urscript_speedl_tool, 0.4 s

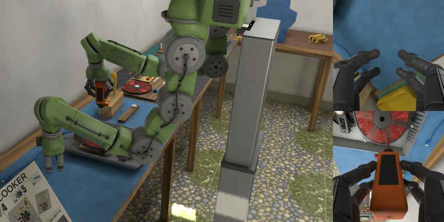R -242 681 1460, 4 94 34, -99 0 13, 34, tips 19 -25 145, 18 26 145, -18 26 145, -18 -25 146. L -342 765 1051, -12 96 26, 33 29 -90, 30, tips 19 23 147, 18 -23 147, -18 -23 146, -18 23 147. Base. Camera 925, 3 46 89, 100 -6 0

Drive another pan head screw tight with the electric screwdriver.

speedl(in_tool([0.046, 0.171, -0.004, 0.00, -0.01, 0.01]), a=5) # right
rq_move(216) # right
set_thumb([0.000, 0.000, 0.000]) # right
set_index([0.000, 0.000, 0.000]) # right
set_middle([0.000, 0.000, 0.000]) # right
set_ring([0.000, 0.000, 0.000]) # right
speedl(in_tool([0.000, 0.001, 0.000, 0.00, 0.00, 0.00]), a=5) # left
rq_move(195) # left
set_thumb([0.000, 0.000, 0.000]) # left
set_index([0.000, 0.000, 0.000]) # left
set_middle([0.000, 0.000, 0.000]) # left
set_ring([0.000, 0.000, 0.000]) # left
set_base([0.000, 0.000, 0.000])
